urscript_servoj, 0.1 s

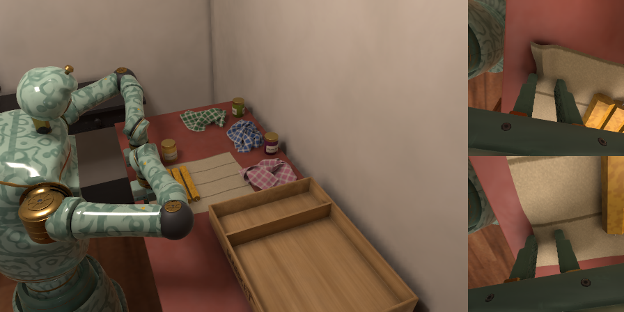R joints 106 29 -93 129 -125 106 -24, 379 -81 13, 0 0 -100, 100 0 0, 25. L joints 113 33 -100 131 121 -97 36, 383 100 13, 0 -1 -100, 100 -1 0, 25. Torso joints 195. Base. Camera 308 -1020 906, 28 75 -60, 93 -36 -1
servoj([1.8561, 0.5110, -1.6298, 2.2563, -2.1742, 1.8453, -0.4114]) # right
rq_move(197) # right
servoj([1.9673, 0.5747, -1.7435, 2.2809, 2.1083, -1.7004, 0.6300]) # left
rq_move(197) # left
set_torso([0.195])
set_base([0.000, 0.000, 0.0000])

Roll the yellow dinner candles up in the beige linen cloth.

servoj([1.8602, 0.5042, -1.6379, 2.2422, -2.1783, 1.8456, -0.4223]) # right
rq_move(204) # right
servoj([1.9634, 0.5755, -1.7444, 2.2685, 2.1051, -1.7027, 0.6186]) # left
rq_move(204) # left
set_base([0.000, 0.000, -0.0001])
